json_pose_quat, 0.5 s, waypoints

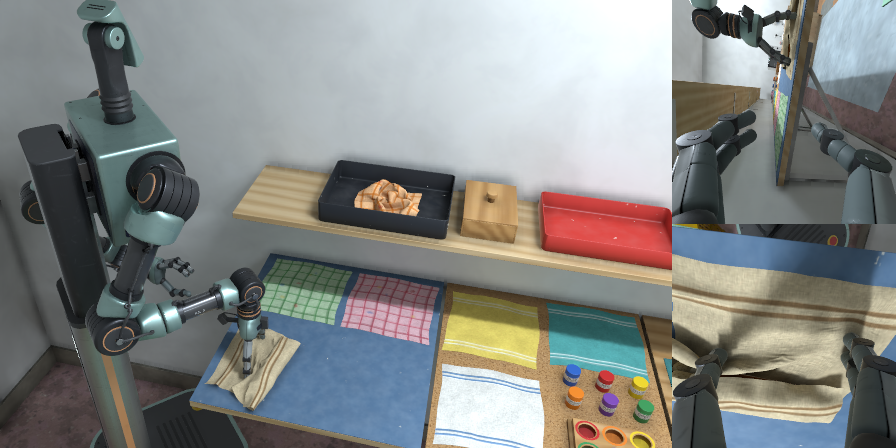R 221 -242 796, 0 0 -100, 60 80 0, 126, tips 0 -73 146, 12 72 147, -12 73 147. L 167 104 812, 57 -82 -8, -14 0 -99, 61, tips 0 40 146, 12 -39 147, -12 -39 147. Base. Camera -193 -1288 1975, 44 70 -56, 85 -52 2
{"right": {"position": [0.221, -0.242, 0.796], "rotation": [0.002, 0.314, 0.949, 0.001], "gripper": 0.126, "thumb": [0.000, -0.073, 0.146], "index": [0.012, 0.072, 0.147], "middle": [-0.012, 0.073, 0.147]}, "left": {"position": [0.167, 0.104, 0.812], "rotation": [0.167, -0.261, 0.687, -0.657], "gripper": 0.061, "thumb": [0.000, 0.040, 0.146], "index": [0.012, -0.039, 0.147], "middle": [-0.012, -0.039, 0.147]}, "base": [0.000, 0.000, 0.000]}

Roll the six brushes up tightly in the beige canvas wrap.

{"right": {"position": [0.209, -0.225, 0.795], "rotation": [0.001, 0.303, 0.953, 0.000], "thumb": [0.000, -0.072, 0.146], "middle": [-0.012, 0.072, 0.146]}, "left": {"gripper": 0.062, "thumb": [0.000, 0.039, 0.146], "middle": [-0.012, -0.038, 0.147]}, "base": [0.000, 0.000, 0.001]}
